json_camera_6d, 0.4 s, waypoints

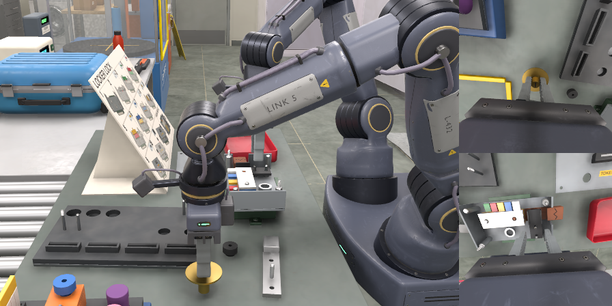R 61 -4 1045, -2 92 38, -7 -39 92, 37. L -40 174 738, -2 92 39, -7 -39 92, 17. Base. Camera 505, 2 -92 -39
{"right": {"position": [0.061, -0.004, 1.045], "rotation": [-0.997, 0.007, -0.073, -0.071, -0.385, 0.920], "gripper": 0.037}, "left": {"position": [-0.040, 0.174, 0.738], "rotation": [-0.997, 0.013, -0.070, -0.070, -0.388, 0.919], "gripper": 0.017}, "base": [0.000, 0.000, 0.000]}

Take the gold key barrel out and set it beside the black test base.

{"right": {"position": [0.061, 0.029, 1.058], "rotation": [-0.997, 0.015, -0.072, -0.073, -0.384, 0.921], "gripper": 0.038}, "left": {"position": [-0.040, 0.181, 0.741], "rotation": [-0.997, 0.008, -0.072, -0.070, -0.392, 0.917], "gripper": 0.035}, "base": [0.000, 0.000, 0.000]}
